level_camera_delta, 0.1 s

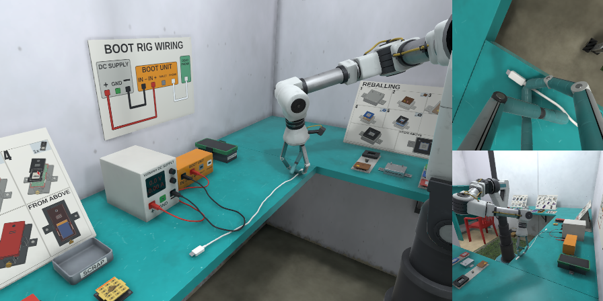R 260 477 967, 19 95 24, -59 31 -74, 29, tips 0 53 155, 4 1 195, -5 1 195. Base. Camera 487, 0 38 93, 100 1 0

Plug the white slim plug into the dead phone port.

R499486500500500500507i483496493m514498495 B500500500
